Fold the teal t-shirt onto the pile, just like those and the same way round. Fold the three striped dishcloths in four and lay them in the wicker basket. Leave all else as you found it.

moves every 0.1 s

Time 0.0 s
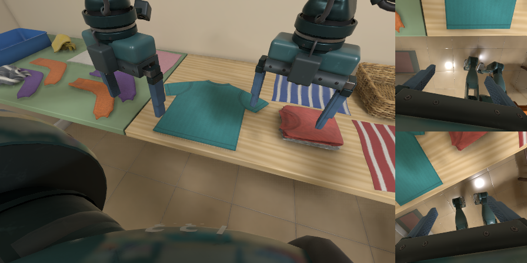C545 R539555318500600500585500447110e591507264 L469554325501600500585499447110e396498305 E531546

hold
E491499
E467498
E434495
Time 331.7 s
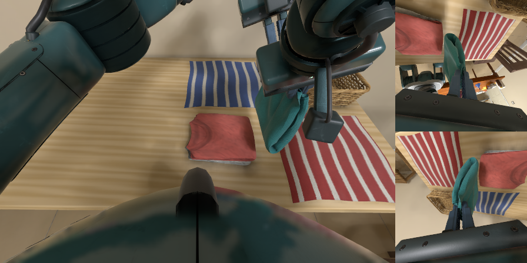C551 R539548313534582546407537502007e592480280 L541548335533582454593462499006e472519308 E500552

hold
hold
hold
hold
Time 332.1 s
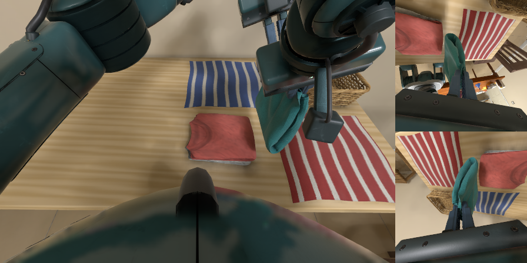C551 R539548313534582546407537502007e592480280 L541548335533582454593462499006e472519308 E500552

hold
hold
hold
hold
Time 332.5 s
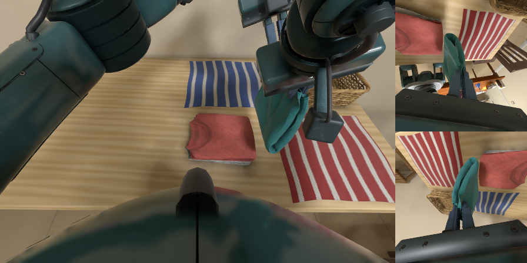C551 R539548313534582546407537502007e592480280 L541548335533582454593462499006e472519308 E500552

hold
hold
hold
hold
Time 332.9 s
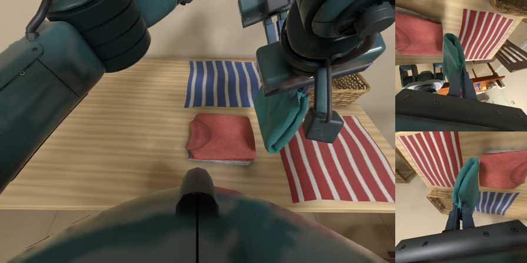C551 R539548313534582546407537502007e592480280 L541548335533582454593462499006e472519308 E500552

hold
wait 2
R499504501 L500504501
R499508502 L499508502
R498513503 L498513503500501500500
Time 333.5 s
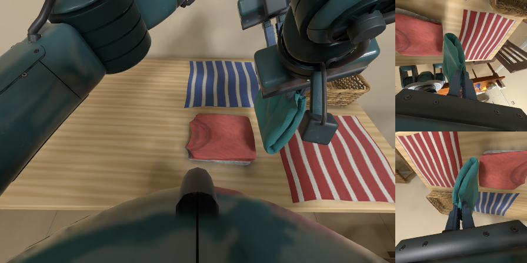C551 R539550313534582546407537502007e592481281 L541549336533582454593462499006e472520309 E500552

R496515504500501500500 L496516504
R492517504 L493518504
R489517504500501500500 L490518504501501500500
R486514503500501499500 L487515504
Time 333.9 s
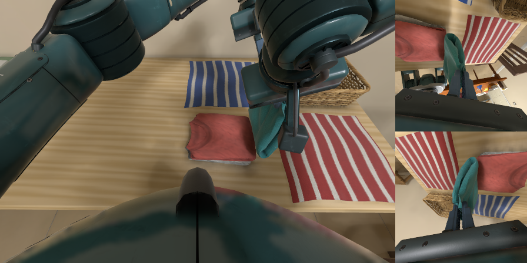C551 R536557315534582546407537503007e587482287 L538557337532583454593462497006e468524311 E500552

R484510502500501498500 L484510503500501498500
R480507501500501497500 L480507502500501497500
R477505501500500497500 L477505501500500497500
R476506501500500497500e467498509 L476506500500500497500
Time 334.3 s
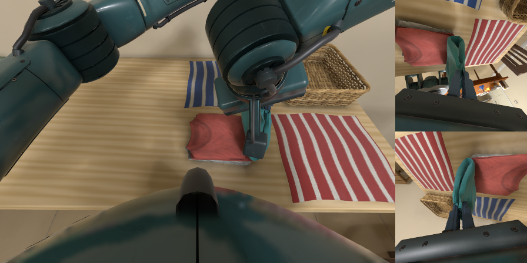C551 R528560316538581545409541504007e575482293 L530560338535582454591459497006e456528315 E500552

R478507500500500497500e468499508 L477507500500500497500
R479509500500500497500e470502508 L479508501500500497500
R480510501500500497500e471504508 L480509501500500497500
R480511501500500497500 L480512501499501497500
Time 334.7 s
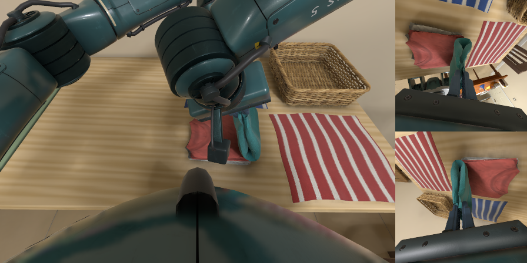C551 R519564316541579545411545503007e561483296 L521564338538580454589455497006e443532316 E500552

R481512501500500497500 L480513501499500497500
R482513501500500497500 L482513501500500496500
R482513501500500497500 L482513501500500496500
R483514501500500496500 L483515501500500496500
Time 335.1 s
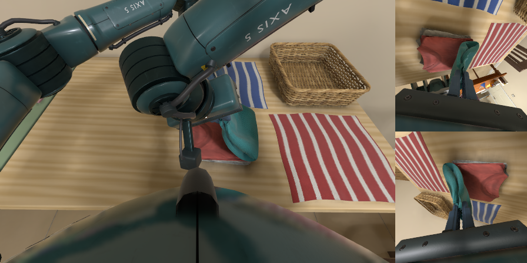C551 R511569317545577545413549503007e549486299 L513569339542578453587451497006e434537316 E500552

R484516501500500496500 L483516501500500496500
R485517501500500496500 L484517501500501496500
R485517501500500495500 L485517501500500495500
R487518501500499495500 L487519500500500495500
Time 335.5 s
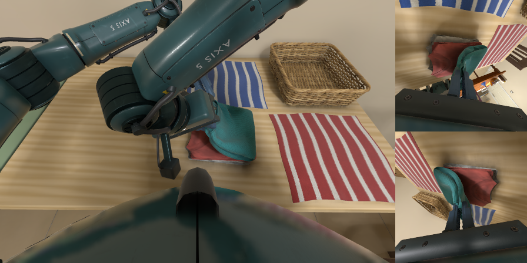C551 R504576317550574545416555503007e537492301 L506576339547575453584445497006e426543314 E500552

R489518501500499495500 L489518501500500495500
R491517501500500496500 L492517501500500496500
R492515500500500497500e485517504 L493515500500500496500
R495511500500500497500e492517506 L494511500
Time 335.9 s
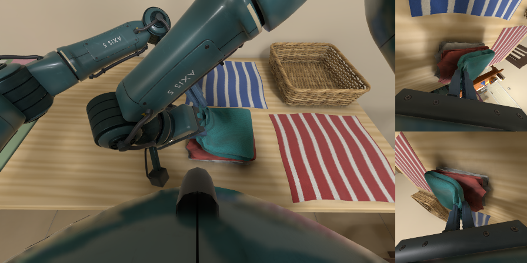C551 R500584317555571545420560503007e529499302 L502584340552571453580440497006e421549312 E500552

R497508500e496515506 L497508500500500498500
R499504500e499508503
hold
L500500500
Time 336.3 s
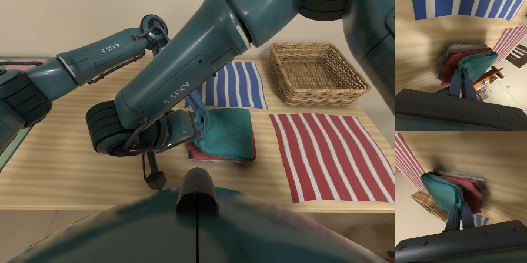C551 R499586317556570545421561503007e529503304 L502586340553570453579439497006e420550312 E500552

hold
hold
hold
R500500500500500499500
hold
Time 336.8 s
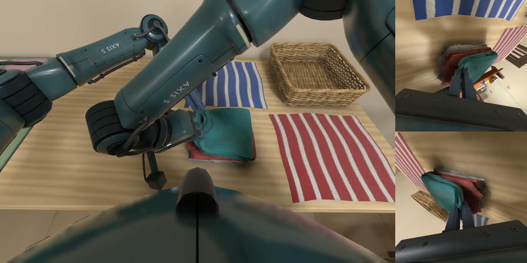C551 R499586317556570545421562503007e528503304 L502586340553571453579439497006e420550312 E500552

R499502500500500498500 L498501500499501499500
R497504501501500497500 L496504500499501497500
R496506501501500495500 L496507500499500495500
R497507500500500495500 L496507500500500495500
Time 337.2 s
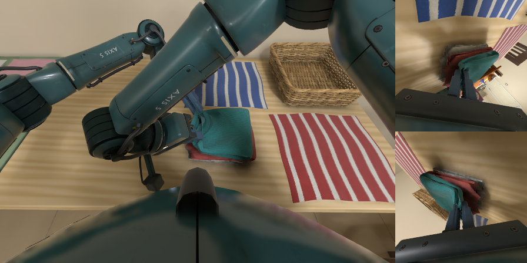C551 R498587318560566545425566503007e525505303 L500588340556567452576435497006e419552311 E500552

R499505500500500496505 L498505500500500496506
L500502500
R500499500500500500508 L501500500500500500507
R501499500500500502500 L501498500500500501500
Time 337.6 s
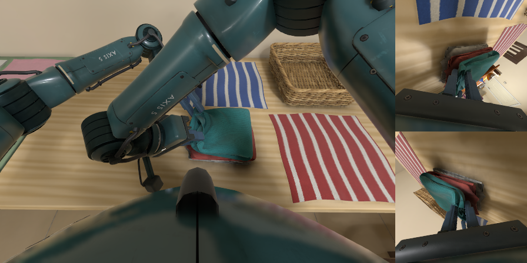C551 R498588317561565545426567503017e523506303 L500588340558566452574433497018e418554310 E500552

R500498500500500502504 L500498500500500502504
R498498500500500502500 L498498500500500503500
R496499500500500502500 L496499500500500503500
R494500500500500503500 L494499500500500502500
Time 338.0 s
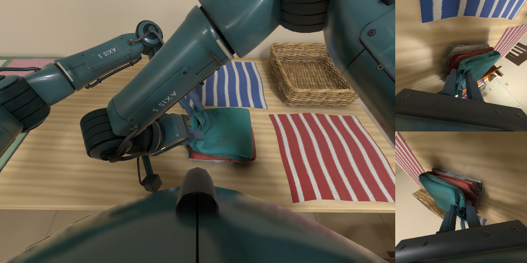C551 R497588318559567545424565503022e524505303 L499588340555568452577436497022e418552311 E500552

R491500500500500503500 L491500500500500502500
R490500500500500502500 L489500500500500502500
R489501500500500502500 L489501500500500503500
R489501500500500503500 L490501500
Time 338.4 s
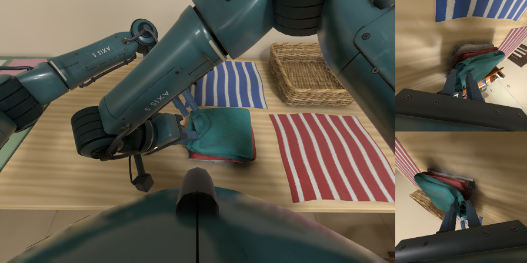C551 R493588318556569545421562503022e523506303 L495588340553570452579439497022e416552310 E500552

R490500500500500503500 L490500500500500502500
R490500499500500502500 L490500500500500503500e494494499
R490500499500500503500 L490500500500501503500
R490499500500500504500 L490499500500501504500
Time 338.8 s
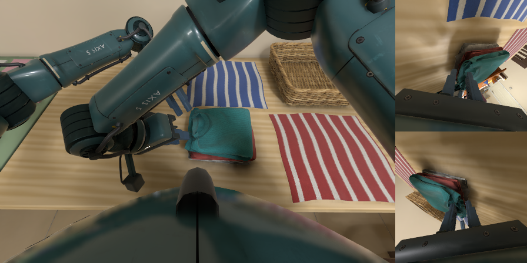C551 R488588317553572545419558503022e521507302 L490588340550572452581442497022e414550310 E500552

R492497501500500505500 L491497500500500506500
R493494500501500507500 L493493500501500508500
R496489500501500510500 L496488500501500509500
R499484500500500511500 L499484500500500511500
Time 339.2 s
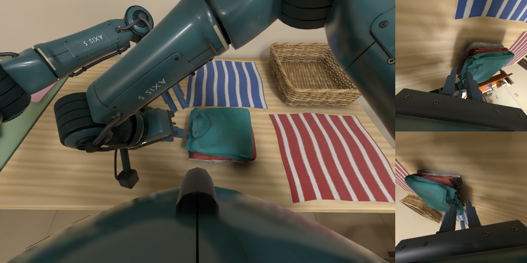C551 R486584317545577546413548504022e524504303 L488584340541578453588452496022e414546311 E500552

R502480500500500512500 L502480500500500512500
R504476500500500512500 L504476500501500512500
R506474500500500512500 L506473500501500512500
R507474500500500512500 L508473500500500512500
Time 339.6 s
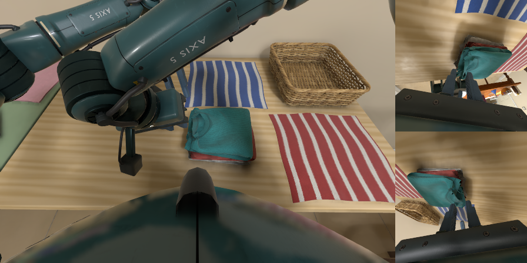C551 R488574317530584546405532504022e537497304 L490574340527584453595468496022e420537314 E500552

R507479500501500509500 L507479500500501509500
L504489500
R500498500 L500498500500500501500
hold
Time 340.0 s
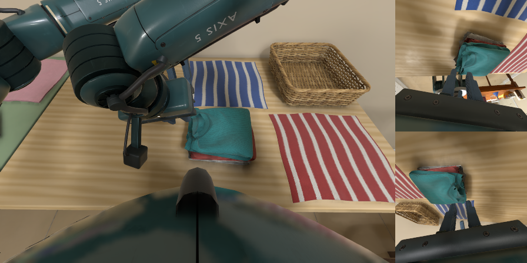C551 R489570317525585547404526504022e544494303 L491570340521586453597474496022e425533315 E500552

L500500500
R501500500499500500500 L499499500500499500500
R501500500498498499500 L496499500500498500500
R502500500497497499503 L492498500501496501500
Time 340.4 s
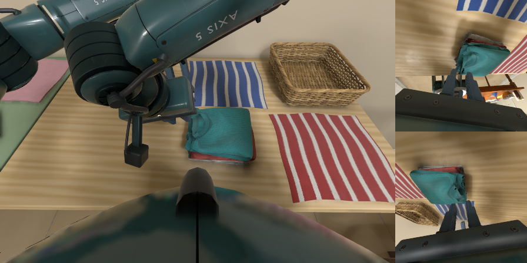C551 R489570317525586545404527502022e544494304 L490570340522586454597474498022e424533315 E500552

R503500501496495499500 L490497499501495502500
R504500501495494499503 L486496498502493502500
R505500501494493498500 L483496498502492502500
R505500501492492497503 L480495498502490503503
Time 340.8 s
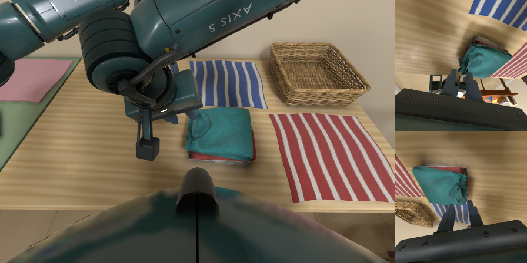C551 R491570318523588541405529491030e548495305 L484568339524588459597477508022e417532313 E500552

R506500501491490497500 L479494497503489504500e476492491
R507500501491490497504 L478494496503489504500e473491488
R507500501492490497500 L478494496503489503500
R507500501491490497503 L478495496503488503500
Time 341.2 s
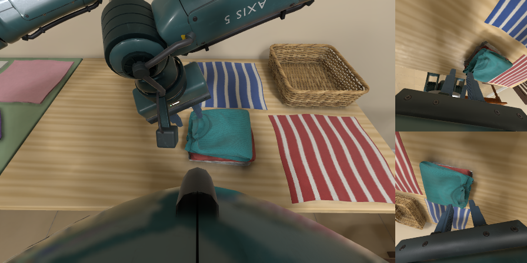C551 R494571318522592532409531473037e553497306 L474567338526591467595481523025e406530308 E500552

R507501501491490497500 L479495496503488503500
R507500502491490498503 L479495495503488504500
R507500502492490498500 L480497494503488504500
R508501502493489498500 L481498494502488503500
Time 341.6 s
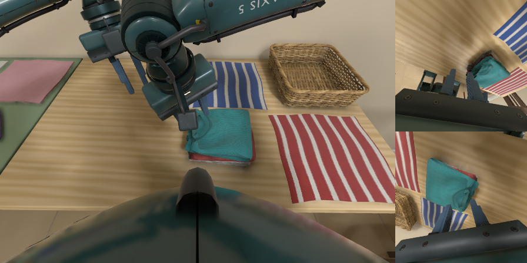C551 R497571319520595524415529456041e558500308 L466565335526593476591484539025e396528302 E500552

R507501502494488498500 L482499493502489503500
R508501503494487498504 L482499492501488503500
R508502503494487498500 L483500492500488502500
R509503504494488499500 L484500492499488502500
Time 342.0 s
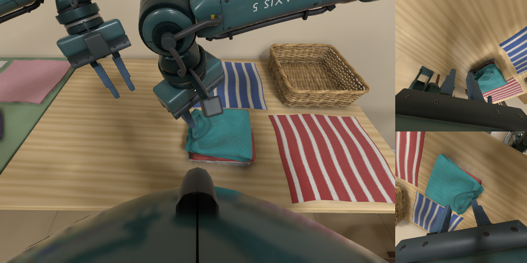C551 R500572320519596519426527438045e563502308 L458565332527595482583487554025e388528296 E500552

R509503504495488499500 L484500491499488502500
R509503504495487499505 L484500490499487502503
R509504503495487498500 L484499490499487501500
R509504504495488498500 L484499490500488501500
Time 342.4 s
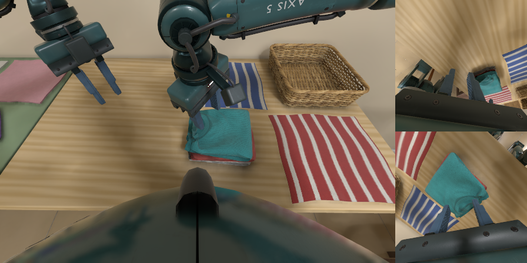C551 R504573322518597515440522424050e568505309 L451565328528595486571489569028e381528289 E500552

R508505504494488499500 L484500490500488501500
R508505504494488499504 L484500489499488502500
R507506504495487499500 L485500489499487502500
R507506504495487498500 L485500488499487502500
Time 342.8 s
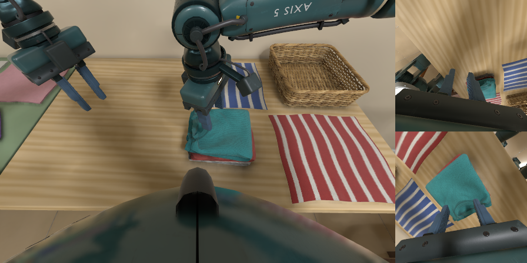C551 R507575323517598510455517412054e572508309 L445565323528595490557491581028e375528281 E500552

R506506503494487498500 L485500487499488501500
R504506503494488499504 L486500487499488501500
R503507504495488499500 L487500487499488501500
R502508504495487499500 L487500487499487502500
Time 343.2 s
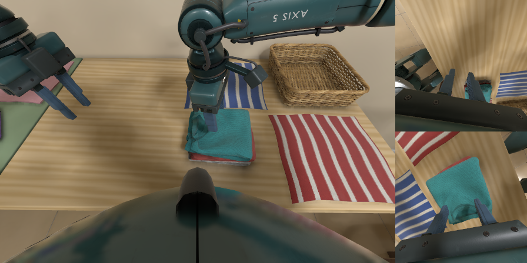C551 R509578325517598505473510404058e573511310 L439565318528596494542493591028e370529273 E500552

R501510503495487499500 L487500486499487502500
R499512503495488500500 L488500487499488501503
R498514503496489500500 L490500487499490501500
R497513503497490500500 L492500488499491501500
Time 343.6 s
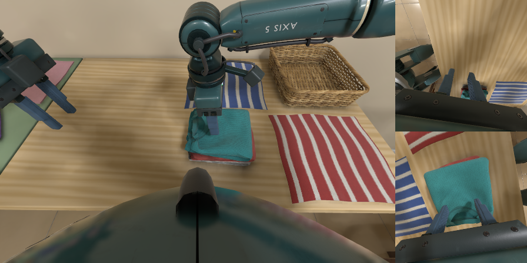C551 R509583326517598501490503401058e572515311 L434565312527596498526495596031e367529264 E500552

R497512503497492500500 L493500490500492501500
R497510502498494500503 L494500493500494501500
R498507502498495500500 L496500494500495501500
R499504501 L498500496
